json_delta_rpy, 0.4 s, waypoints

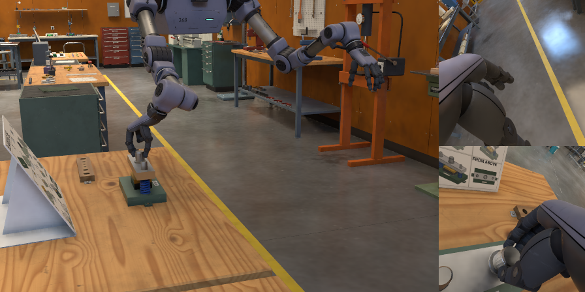R 515 -439 136, 0 -1 -100, -82 -57 0, 22, tips 14 27 124, 22 65 125, 5 64 125, -12 43 56, -28 40 51. L 593 424 293, 0 0 -100, -100 0 0, 96, tips 15 12 123, 26 -105 124, 5 -106 125, -16 -106 122, -40 -102 103. Base. Camera 2068 -1019 571, -85 47 -25, 49 87 -1

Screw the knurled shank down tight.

{"right": {"position": {"x": -0.3, "y": 0.0, "z": 0.5}, "rotation": {"roll": 0.5, "pitch": 0.3, "yaw": -0.8}, "grip": 0.31, "thumb": {"thumb_x": 0.6, "thumb_y": -5.2, "thumb_z": 0.1}, "index": {"index_x": 0.1, "index_y": 4.6, "index_z": 0.1}, "middle": {"middle_x": 0.0, "middle_y": 3.7, "middle_z": 0.3}, "ring": {"ring_x": 0.1, "ring_y": 0.0, "ring_z": -0.1}, "little": {"little_x": 0.2, "little_y": 0.1, "little_z": -0.1}}, "left": {"position": {"x": -0.3, "y": 0.5, "z": 0.2}}, "base": {"forward": 0.1, "left": 0.0, "turn_left": 0.0}}
